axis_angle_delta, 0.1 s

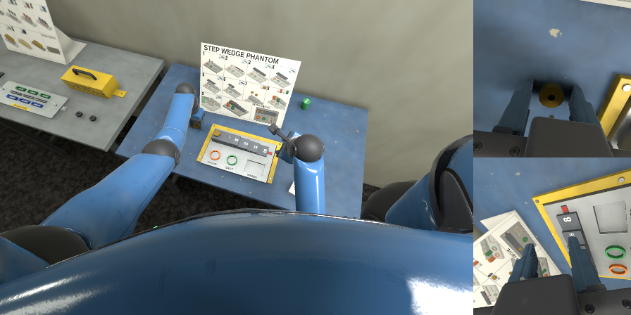R 398 -215 174, 47 -1 -88, -71 59 -39, 41. L 640 122 15, 0 0 -100, -43 -90 0, 48. Base. Head -7 66. Camera 90 -7 821, 41 -5 -91, -12 -99 0

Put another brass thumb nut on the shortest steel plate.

left position: 0.0 0.0 0.1; gripper: 0.8
head: -0.1 0.0
